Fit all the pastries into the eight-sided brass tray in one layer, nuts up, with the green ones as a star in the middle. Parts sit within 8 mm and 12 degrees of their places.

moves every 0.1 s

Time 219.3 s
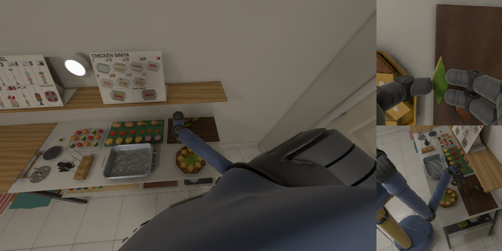C552 R484720390499600501499499600015t500480659i515518660m485518660e568684305 E471552

R510499469499509499500
R510499469499509500500
R510499469499509500500
R510499469500509500500
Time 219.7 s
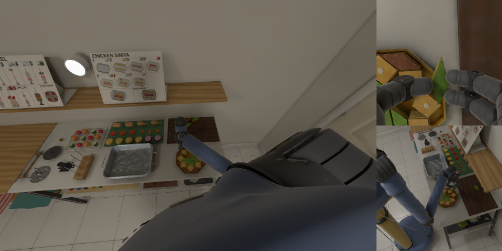C552 R489720378500600500512500599015t500480659i515518660m485518660e579684299 E471552

R510499469500509500500
R510499469499509500500
R510499469499509500500
R509499470499509500500
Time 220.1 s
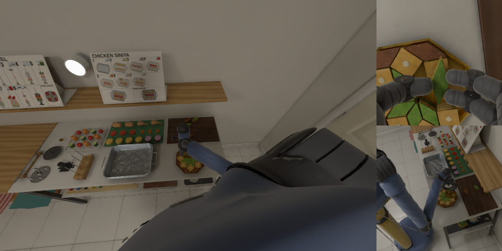C552 R493720365499600500525500597015t500480659i515518660m485518660e588683294 E471552

R508499475500509499500e519495494
R506499482500509499500e514496498
R503499490e506498499
R501499496499502500500e501500498
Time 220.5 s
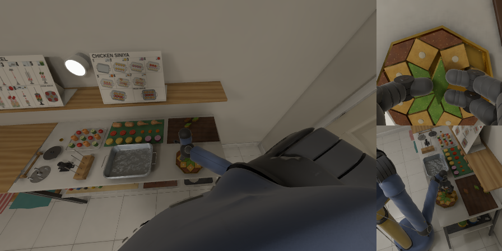C552 R496720357500600501536499593015t500480659i515518660m485518660e595681292 E471552

Re498501499
hold
R499499499
R498502499500501500500
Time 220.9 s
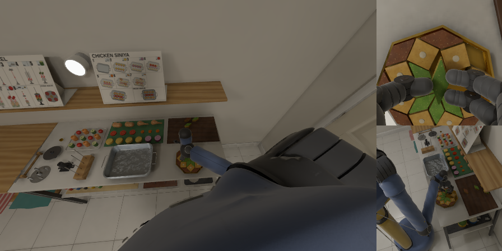C552 R496720357500600500537500593015t500480659i515518660m485518660e595681292 E471552

R497506498500502500500
R498508498t500505497m500497499
R499510499
R499511499
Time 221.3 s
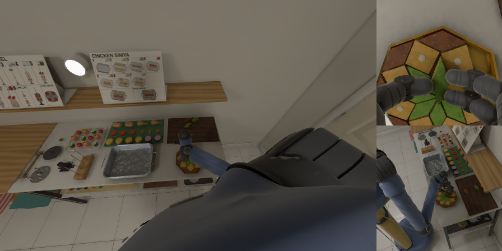C552 R495724357500600500538500592015t500480658i515518660m485518661e593682290 E471552

R499511499
R499509498
R499505499501500500500
R499501499
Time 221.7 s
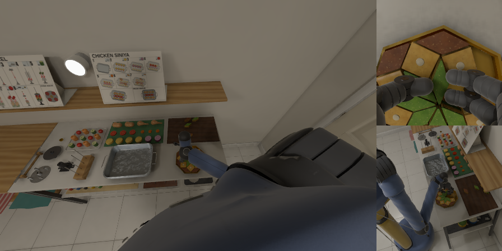C552 R495728357500600500538500592015t500480658i515518660m485519661e591683287 E471552

hold
hold
Rt500502499i500498499m500498499
Rt500500501i500499500m500499500
R500497499t500498500i500502500m500502500
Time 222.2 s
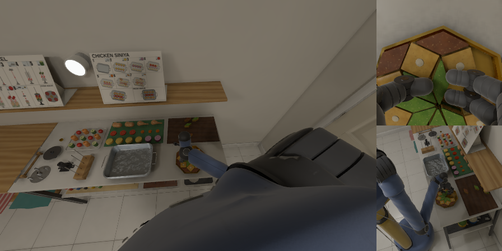C552 R495728357500600500538500592015t500480658i515518660m485519661e591683287 E471552

Rt500497500i500503500m500503500
R500494499t500496499i500505500m500505500
R500492501500499500500t500494500i500507500m500507500
R501489513500493500500
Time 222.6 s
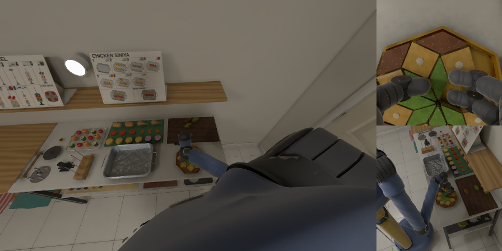C552 R495727357500600500538500592022t500477658i515521660m485522661e592683288 E471552

R503489527500486500500e488502510
R505492538500483500500m500501499e482503511
R505496542500482500500e477504509
R505499543500482500500e475505508
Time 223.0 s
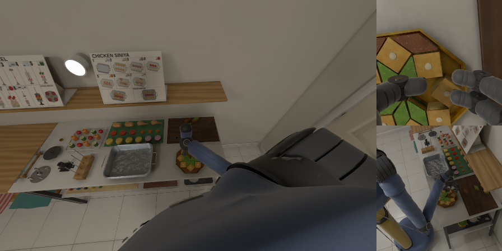C552 R497724372500600499516501599031t500473659i515526660m485526660e585684292 E471552

R505499543501482500500
R506498543501482500500
R506498544501482500500
R506501543501483499500
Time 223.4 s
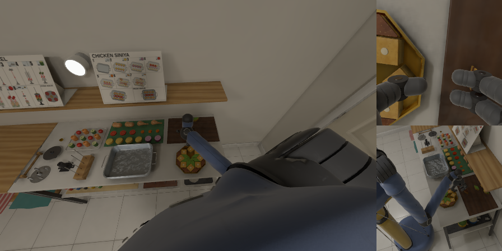C552 R499724389499600499492501600031t500473659i515526660m485526660e573686296 E471552

R505504541502483499500
R504505532502482500500
R503503521502483500500
R501501509502490500500
